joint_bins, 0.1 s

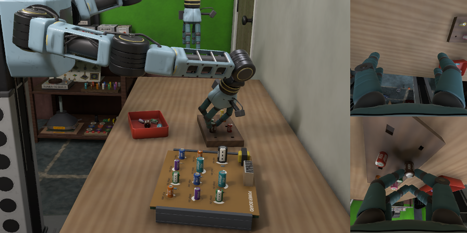R joints 79 27 -85 44 -68 91 -15, 568 -181 59, -25 44 -87, -87 -49 0, 15, tips 19 -14 131, 19 17 131, -19 6 127, -19 -6 127. L joints 108 34 -96 77 -77 98 -46, 543 178 232, 0 0 -100, 0 -100 0, 112, tips 19 66 131, 19 -66 131, -19 -66 131, -19 66 131. Torso joints 628. Base. Camera 359 -1288 480, 8 93 -35, 100 -8 2

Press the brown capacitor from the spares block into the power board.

130 130 129 131 128 130 130 1 128 127 128 128 129 128 128 129 128 128 127 128 128 128 128 128 128 128 128 255 128 128 128 128 128 128 128 128 128 128 128 128 128 128 128 128
